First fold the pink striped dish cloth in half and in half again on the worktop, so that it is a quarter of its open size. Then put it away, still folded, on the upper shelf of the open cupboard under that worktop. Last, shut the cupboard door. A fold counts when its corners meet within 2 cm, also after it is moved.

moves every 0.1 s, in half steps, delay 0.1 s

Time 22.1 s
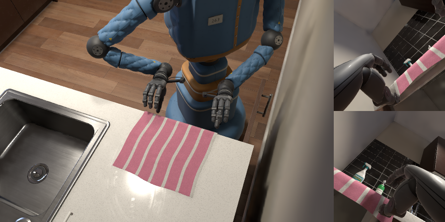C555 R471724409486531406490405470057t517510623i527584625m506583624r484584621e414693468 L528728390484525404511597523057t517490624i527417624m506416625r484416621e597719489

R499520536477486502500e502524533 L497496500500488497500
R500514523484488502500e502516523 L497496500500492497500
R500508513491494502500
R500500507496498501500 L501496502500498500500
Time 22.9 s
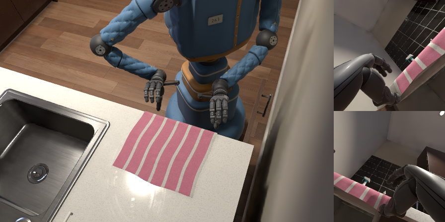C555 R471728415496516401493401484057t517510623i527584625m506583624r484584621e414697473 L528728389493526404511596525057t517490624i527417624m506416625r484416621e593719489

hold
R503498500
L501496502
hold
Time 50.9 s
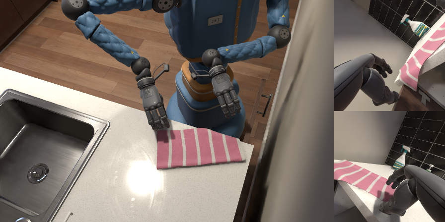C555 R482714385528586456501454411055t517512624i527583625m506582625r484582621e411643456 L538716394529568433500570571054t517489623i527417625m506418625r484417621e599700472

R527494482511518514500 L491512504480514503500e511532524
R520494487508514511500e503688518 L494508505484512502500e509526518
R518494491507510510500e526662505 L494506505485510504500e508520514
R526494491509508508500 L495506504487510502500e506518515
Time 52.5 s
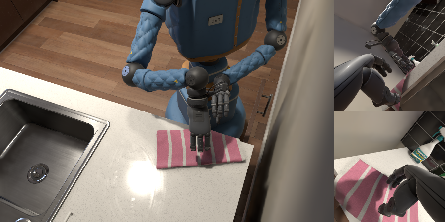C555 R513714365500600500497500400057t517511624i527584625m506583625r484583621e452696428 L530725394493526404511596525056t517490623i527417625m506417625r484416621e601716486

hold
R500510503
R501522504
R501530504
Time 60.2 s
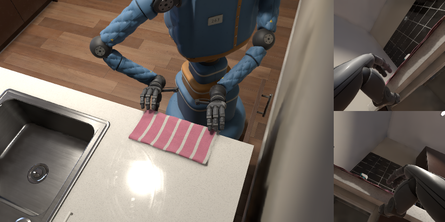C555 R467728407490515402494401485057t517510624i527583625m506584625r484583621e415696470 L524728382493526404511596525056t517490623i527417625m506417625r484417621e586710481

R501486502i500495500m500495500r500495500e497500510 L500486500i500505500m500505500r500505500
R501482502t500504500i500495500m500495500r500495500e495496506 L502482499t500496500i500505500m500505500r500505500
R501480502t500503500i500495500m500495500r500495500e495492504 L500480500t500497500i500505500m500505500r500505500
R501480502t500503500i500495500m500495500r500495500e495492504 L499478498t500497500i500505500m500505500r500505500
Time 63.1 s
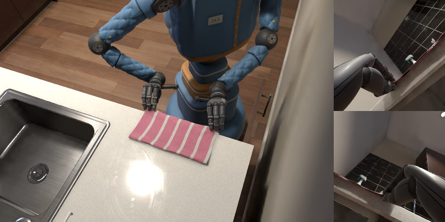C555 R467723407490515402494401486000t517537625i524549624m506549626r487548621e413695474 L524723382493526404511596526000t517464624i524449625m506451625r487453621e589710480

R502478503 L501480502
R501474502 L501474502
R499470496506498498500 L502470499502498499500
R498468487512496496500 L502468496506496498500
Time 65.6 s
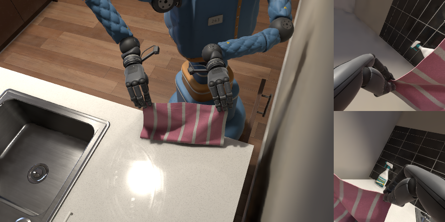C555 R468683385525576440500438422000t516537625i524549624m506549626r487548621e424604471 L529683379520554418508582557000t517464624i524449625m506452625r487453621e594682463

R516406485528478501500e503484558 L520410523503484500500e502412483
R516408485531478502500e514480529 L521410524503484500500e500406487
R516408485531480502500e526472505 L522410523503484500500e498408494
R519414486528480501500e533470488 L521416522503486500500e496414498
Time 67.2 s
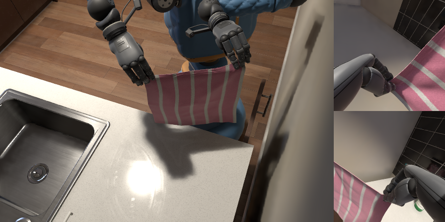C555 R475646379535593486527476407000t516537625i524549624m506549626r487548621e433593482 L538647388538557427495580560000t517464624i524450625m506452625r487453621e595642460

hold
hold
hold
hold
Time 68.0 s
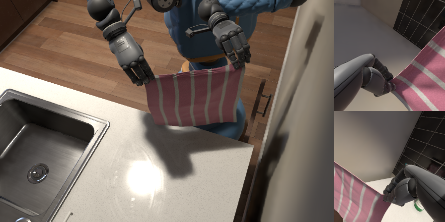C555 R475646379535593486527476407000t516537625i524549624m506549626r487548621e433593482 L538647388538557427495580560000t517464624i524450625m506452625r487453621e595642460

hold
hold
hold
hold
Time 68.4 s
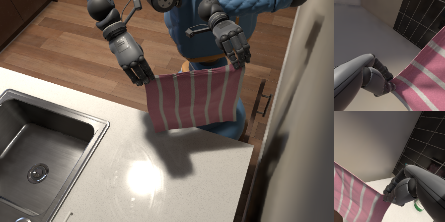C555 R475646379535593486527476407000t516537625i524549624m506549626r487548621e433593482 L538647388538557427495580560000t517464624i524450625m506452625r487453621e595642460

hold
hold
hold
R502502499 L502502499
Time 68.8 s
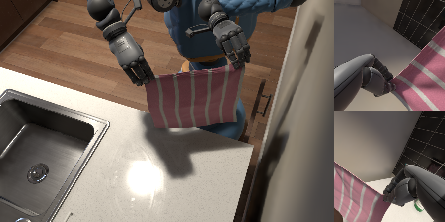C555 R475646379535593486527476407000t516537625i524549624m506549626r487548621e433593482 L538647388538557427495580560000t517464624i524450625m506452625r487453621e595642460

R501508492 L502508493500502500500
R502516483499502498500 L502516483
R503524478496502498500 L506524475498504501500
R504528472494502499500 L506528471498506501500
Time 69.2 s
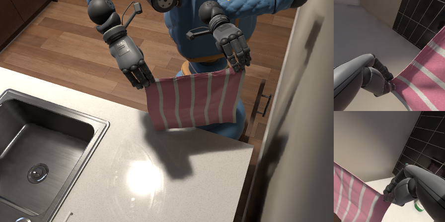C555 R475648377535593485526475407000t516537625i524549624m506549626r487548621e432594479 L538649385537557427496580560000t517464624i524450625m506452625r487453621e595643460

R506528468494504499500 L506530468498506501500
R505528464494504499500 L507528462497508500500
R506528461493506498500 L507528460497510500500
R506530458492506499500 L508530457497510500500e502518499
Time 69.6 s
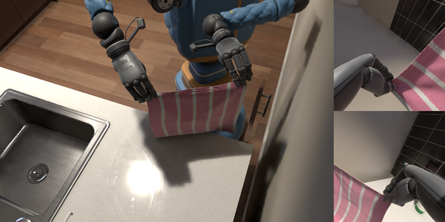C555 R476655369535592481524472407000t516537625i524549624m506549626r487548621e431597471 L539656377534556424498581559000t517464624i524450625m506452625r487453621e596648459

R506532458492506499500 L508532457498510501500e502530499
R504534459489508498500 L506536458498512501500e504544499
R504540459489508498500 L508540457497514500500
R506540458488508497500 L509538456496514501500
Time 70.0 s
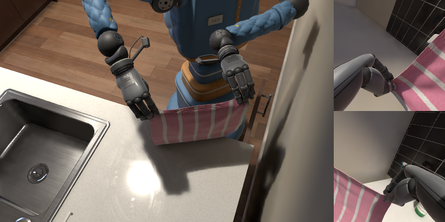C555 R477664357535589472518465408000t516537625i524549624m506549626r487548621e430603459 L540665366526555421504581558000t517464624i524450625m506452625r487453621e597656459

R506540458488508497500 L509540456496514501500e497546502
R504540459489508498500 L508540457497516500500e494546502
R506540461489510498500 L507542460498514501500e487534502
R506540465489508498500 L507540462497512502500
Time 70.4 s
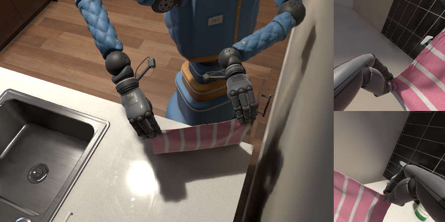C555 R478672348535587464513458410000t516537625i524549624m506549626r487548621e429610452 L541673356519554418509582556000t517464624i524450625m506452625r487453621e596663459

R506540471489506498500 L504538469496512501500
R501538492489506498500 L504538489
R500538513492504499500 L503538510500502500500e496536505
R500536533492502499500 L500536530503496500500e505538506
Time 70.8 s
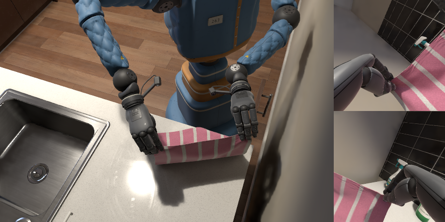C555 R478682342534583456508451413000t516537625i524549624m506549626r487548621e427620445 L541683349512552416513583553000t517464624i524450625m506452625r487453621e594669460

R501538544493500500500 L498536541503492500500
R500540547494498499500 L498538544502492499500
R499540546494498499500 L500538543503492498500
R499542546493500500500 L501540542504488499500
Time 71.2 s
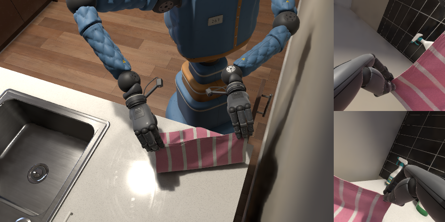C555 R478692350534580451507446416000t516537625i524548624m506549626r487548621e418631449 L541693358516554417511582556000t517464624i524450625m506452625r487453621e597678462

R500542547492500499500 L500540540506486501500e488542514
R500542547492500499500 L499540538507486500500
R499542546490498500500 L499538536506484498500
R500542543489498498500 L500536533504484499500
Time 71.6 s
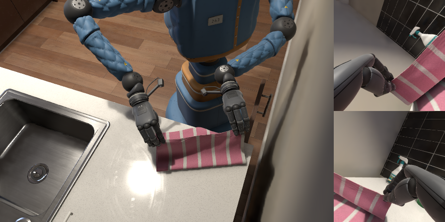C555 R478702360534577446507441420000t516537625i524548624m506549626r487548621e412643453 L541702366525557422505580560000t517464624i524450625m506452625r487453621e594685464

R500540540489500498500 L500538533506484501500
R501536534490500500500 L500536530506484501500
R502532529492498499500 L501530524504486499500
R501524522494498499500 L500520517504490499500
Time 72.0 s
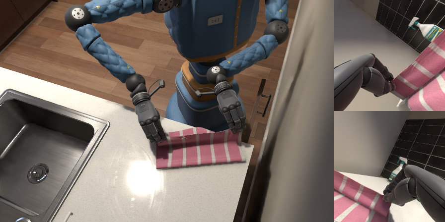C555 R478710366535573441507435424000t516537625i524548624m506549626r487548621e410649455 L541710371532560427499578563000t517464624i524450625m506452625r487453621e591689466

R499514516497500500500 L500512513503494500500
L502504509
hold
R502496503
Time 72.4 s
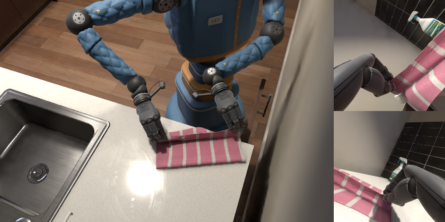C555 R478714369536571439507433426000t516537625i524548624m506549626r487548621e410652456 L541714374536561430496576564000t517464624i524450625m506452625r487453621e588691467

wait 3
R500496503
hold
R500494497 L501494502
R500486490503500500500 L502488496497506500500
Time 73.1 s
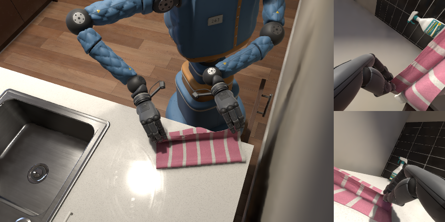C555 R478714369536571439507433426000t516537625i524548624m506549626r487548621e409653456 L541714374536561430496576564000t517464624i524450625m506452625r487453621e588691467

R500474477507500502500 L502478486496512501500
R503462460511502502500 L503468478493518500500
R502456453514502502500e502504493 L502462473493522500500
R502456456514500502500e508494487 L502466473493522500500e529476488
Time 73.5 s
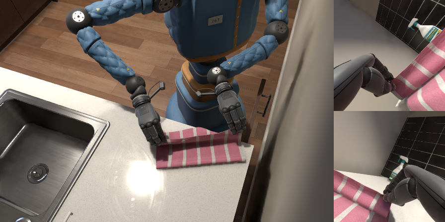C555 R478709362535575444507438422000t516537625i524549624m506549626r487548621e410652455 L541709370529559424502579562000t517464624i524450625m506452625r487453621e592690466

R502458459511500502500e515476476 L504468475493518500500
R501460454510502500500e523458468 L504466472493516500500
R503462448507502500500e536450455 L503468468494512502500
R506466448504500499500e541452454 L502470466496510501500
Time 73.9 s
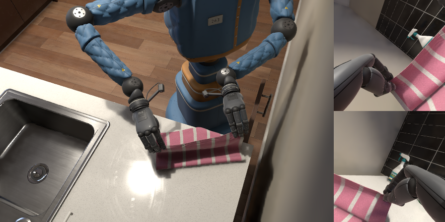C555 R478701351534580451507445417000t516537625i524549624m506549626r487548621e413647451 L541702363518555418510582557000t517464624i524450625m506452625r487453621e597685464

R505472454503500500500e535464464 L500476470
R503482470 L501484482498504501500
R500496493 L499498496
R496508518 L500508510500498500500
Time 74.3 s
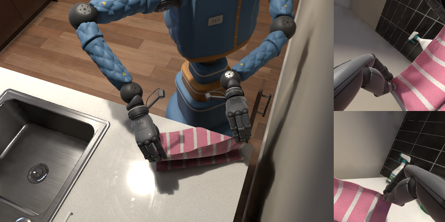C555 R479698342534581452507447415000t516537625i524549624m506549626r487548621e420639443 L541699356514554417511582555000t517464624i524450625m506452625r487453621e595682463

R496518538496500501500 L498514524502494499500
R494526552493500500500 L498520534502490499500
R493530558492500499500 L498522537504488499500
R494526555492500499500 L498522534504488499500
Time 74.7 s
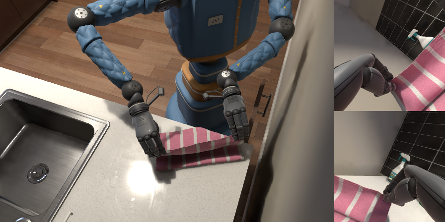C555 R478703352534579449507444418000t516537625i524549624m506549626r487548621e413649450 L540704362520555419508581558000t517464624i524450625m506452625r487453621e594685464

R496524551492498499500 L497520532504486499500
R499522548492498499500 L496520531506486501500
R496524551490498497500 L496522531507486500500
R494524549489500498500 L498524531507484500500
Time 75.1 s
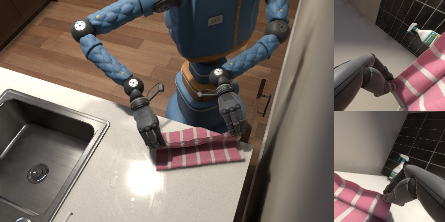C555 R477708360535576445507439421000t516537625i524549624m506549626r487548621e408667460 L540708368527558423503579561000t517464624i524450625m506452625r487453621e592688466

R495522544490500500500e497560550 L497522530504484499500e472508506
R498518537490500500500e501548542 L498518524504486499500e474504505
R499514528e504538532 L500512517504490499500e479504506
R500508517496498498500e503526520 L500508513503494500500e486504505
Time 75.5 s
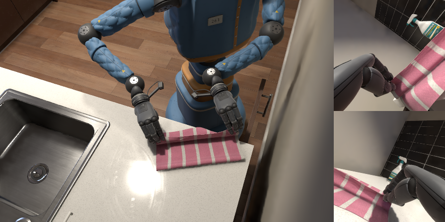C555 R476714369535571439507433426000t516537625i524549624m506549626r487548621e407683474 L539714374536561430496576565000t517464624i524450625m506452625r487453621e587691467

R502502509e503512508 L502502509
R501500504e501504502
Re500500497
hold
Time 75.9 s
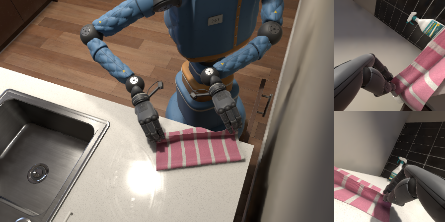C555 R476715370536570439507433427000t516537625i524549624m506549626r487548621e407685475 L539715374536562430496576565000t517464624i524450625m506452625r487453621e586691468

L501496502
hold
hold
R499498506 L502498506
R500500507 L502500509
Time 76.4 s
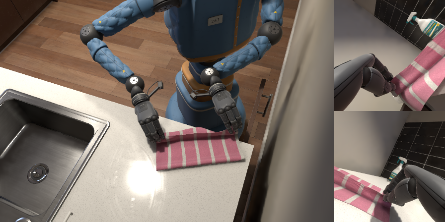C555 R476715370536570439507433426000t516537625i524549624m506549626r487548621e407685475 L539715374536562430496576565000t517464624i524450625m506452625r487453621e586691467

R501504512 L501504514
R499506516 L500506517e499516508
R499506516 L499508518e497520512
R499506516 L499508518e497518510
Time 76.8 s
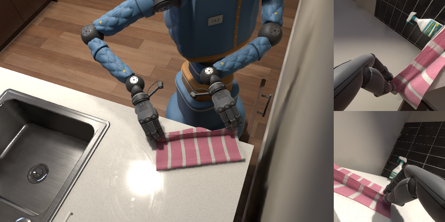C555 R476717372536570439507433426000t516537625i524549624m506549626r487548621e408686477 L539716377537562430496576565000t517464624i524450625m506452625r487453621e587693468

R500506513 L499506516e499512506
R502502509 L500502510
hold
R501498504 L502498503
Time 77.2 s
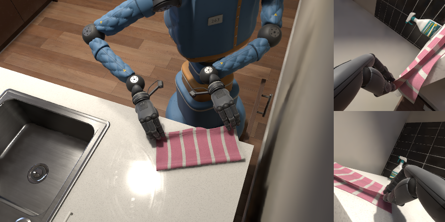C555 R476718374536570439507433427000t516537625i524549624m506549626r487548621e408688480 L539718379537561430496576565000t517464624i524450625m506452625r487453621e587696470

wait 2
Rt502516495 Lt501486496r500499500
Rt501509497i500500499m500501499r500506501 Lt501493497i500502499m500498499r499494501
Rt501496499i501513502m500515501r499513501 Lt500505499i501488501m500488500r499487501
Rt500486499i502519501m500519500r498521500 Lt500513499i502481500m500480500r498479500
Rt501485499i502522501m500515500r499515500 Lt500515500i502481500m500484500r499485500
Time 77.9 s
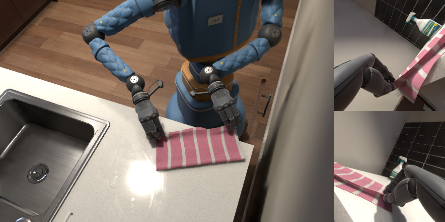C555 R476718374536570439507433426003t517536624i524553626m506557626r487557622e408688480 L539718379536562430496576565004t517465623i524444625m506445625r487444622e587696470

Rm500510499r499508499 Li501488499m500488499r499492499
Rt500495500i501507499r500505499 Lt500504500r500495500
Rt500498500i500502499m500503499 Li500499500
Lr500497500
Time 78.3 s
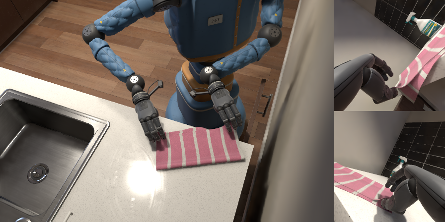C555 R476718374536570439507433427031t517523623i526571625m506571625r485570621e408688480 L539718379537562430496576565032t517478623i526429625m506429624r485430621e587696470

hold
Rt500498500
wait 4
R501496504501500502500 L501496504503498500500
R501496504504500502500 L501494504506498501500
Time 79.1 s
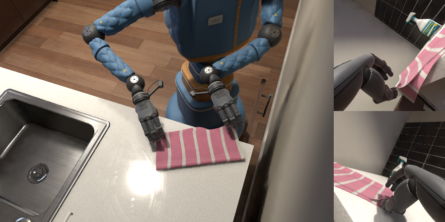C555 R476718374536571439507433426032t517523623i526571625m506571624r485571621e408688480 L539718379537562430496576565032t517478623i526429625m506429624r485429621e587696470

R499494506508500501500t499498501 L500492507508500501500
R499492508511500502500 L500490510511502502500
R498492514514500502500 L501490514513502500500
R500492520516500501500 L500492520514500502500e504506502
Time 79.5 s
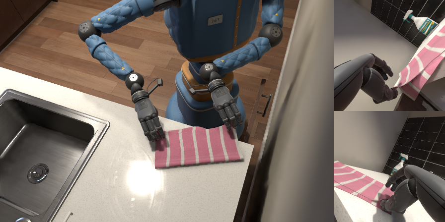C555 R476718375535576445508439421034t516521624i526571625m506571624r485571621e405679477 L538717381536568436495570571032t517478623i526429625m506429624r485429621e589695469

R500492530516500501500t500501500 L499492528514498502500e504510505
R500492537514500502500 L498492537514500502500
R498490541511500502500e493492528 L498490541511500502500
R497488542e496506538 L498490544507500500500
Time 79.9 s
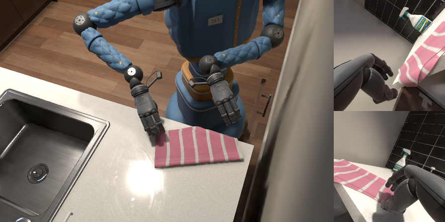C555 R475717383535582454508448415033t516522624i526571625m506571624r485571621e403674480 L538716388535575443494562578032t517478623i526429625m506429624r485429621e591697470

R496488535503500500500e496508535 L498488537504500499500
R499490526e498506524 L499490526
R500492513e500506513 L501494512
hold
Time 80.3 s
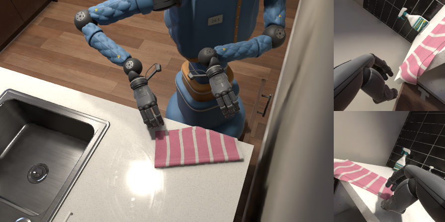C555 R475715388534582455508449414033t516522624i526571625m506571624r485571621e403675486 L537714393535576445494561579032t517478623i526429625m506429624r485429621e592698471

hold
L500496503
hold
hold
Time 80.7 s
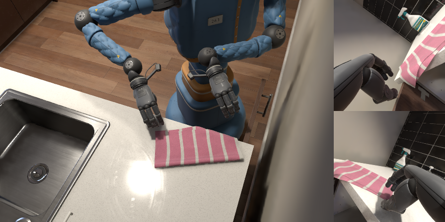C555 R475715388534582455508449414033t516522624i526571625m506571624r485571621e403675487 L537715393535576445494561579032t517478623i526429625m506429624r485429621e592698471

hold
hold
hold
hold
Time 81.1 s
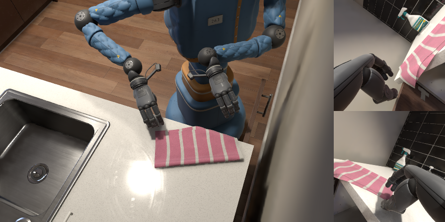C555 R475715388534582455508449414033t516522624i526571625m506571624r485571621e403675487 L537715393535576445494561579032t517478623i526429625m506429624r485429621e592698471

hold
hold
hold
hold
